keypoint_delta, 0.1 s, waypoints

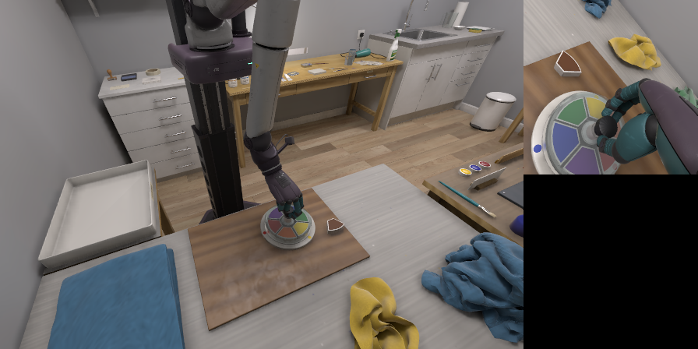R 64 541 479, 0 100 1, 66 1 -75, 25, tips 15 26 124, 24 66 125, 6 66 125, -10 43 56, -22 42 51. Base. Camera 638, -2 64 77, 100 3 0

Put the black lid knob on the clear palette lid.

R501500501533500494464500500t502517495i499493498m500493497r500500500l500500500 B500500500
